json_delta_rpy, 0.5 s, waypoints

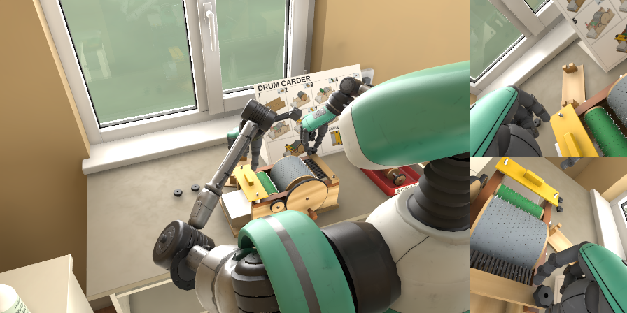R 604 -161 988, 1 -2 -100, 25 97 -1, 6, tips -2 31 125, 31 60 125, 7 45 70, -10 42 62, -22 41 55. L 542 72 1053, -1 3 -100, -100 -1 1, 35, tips 15 -12 124, 15 -81 125, 7 -43 74, -10 -41 66, -21 -39 60. Base. Camera -215 331 1655, 77 -22 -59, -31 -95 -5

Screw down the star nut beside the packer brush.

{"right": {"position": {"x": 0.0, "y": 0.1, "z": 0.1}, "grip": 0.15, "thumb": {"thumb_x": 8.5, "thumb_y": -4.7, "thumb_z": -0.3}, "index": {"index_x": -9.3, "index_y": 7.5, "index_z": 0.1}, "middle": {"middle_x": 0.0, "middle_y": 0.0, "middle_z": 1.0}, "ring": {"ring_x": 0.0, "ring_y": 0.0, "ring_z": 0.2}, "little": {"little_x": 0.5, "little_y": 0.0, "little_z": -0.5}}, "left": {"position": {"x": 0.0, "y": 0.1, "z": 0.0}, "grip": 0.37, "thumb": {"thumb_x": 0.2, "thumb_y": -0.4, "thumb_z": 0.0}, "index": {"index_x": 0.1, "index_y": 0.5, "index_z": 0.0}, "middle": {"middle_x": 0.0, "middle_y": 0.0, "middle_z": 0.1}, "ring": {"ring_x": -0.1, "ring_y": -0.2, "ring_z": -0.7}, "little": {"little_x": 0.3, "little_y": 0.1, "little_z": 0.0}}}
